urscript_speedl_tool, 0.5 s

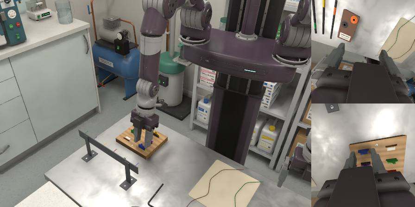R -50 728 760, -10 98 -16, -78 2 62, 40. L 397 636 477, 0 100 0, -88 0 47, 94. Base. Camera 781, 0 59 81, 100 0 0

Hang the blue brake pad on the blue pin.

speedl(in_tool([-0.006, 0.002, 0.027, 0.01, 0.03, 0.01]), a=5) # right
rq_move(145) # right
speedl(in_tool([0.000, 0.000, 0.000, 0.00, 0.00, 0.00]), a=5) # left
rq_move(0) # left
set_base([0.000, 0.000, 0.000])
